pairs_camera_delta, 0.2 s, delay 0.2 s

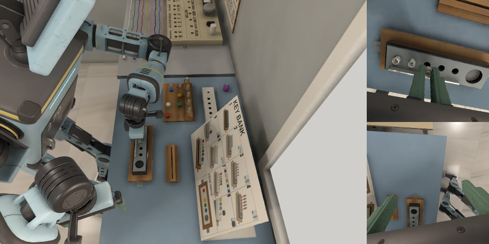R -206 223 586, -2 57 82, -94 26 -20, 110. L -168 64 959, -3 55 83, 6 83 -55, 10. Base. Camera 920, 2 -56 -83

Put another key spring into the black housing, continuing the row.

R: position x=+0 y=+0 z=+0 | L: position x=-1 y=+3 z=+6 rotation rx=-0.2 ry=+0.1 rz=+0.0 grip=-10 | base forward=+0 left=+0 turn_left=+0.0
